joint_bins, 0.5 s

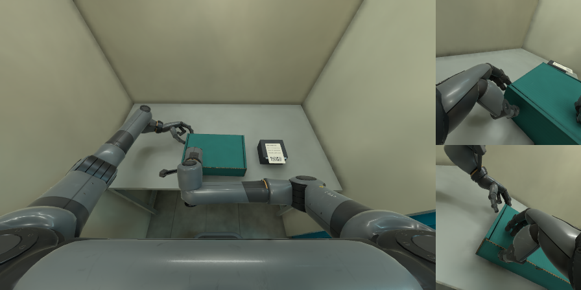R joints 36 16 -81 104 -10 -88 98, 442 119 101, 16 13 -98, 99 -7 16, 47, tips 17 15 123, 27 79 124, 6 76 124, -13 40 67. L joints 40 32 -26 47 109 -71 -29, 609 164 70, -42 -67 -61, -83 55 -4, 50, tips 17 -13 124, 27 -79 124, 6 -80 124, -13 -40 67. Torso joints 753. Base. Head 0 54. Camera 123 0 678, 58 0 -81, 0 -100 0

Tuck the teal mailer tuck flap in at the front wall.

127 128 128 127 127 129 128 130 128 128 128 128 128 128 128 132 129 128 128 128 129 128 128 126 128 128 127 133 128 128 128 128 128 128 128 128 128 128 128 128 128 128 128 128 128 128
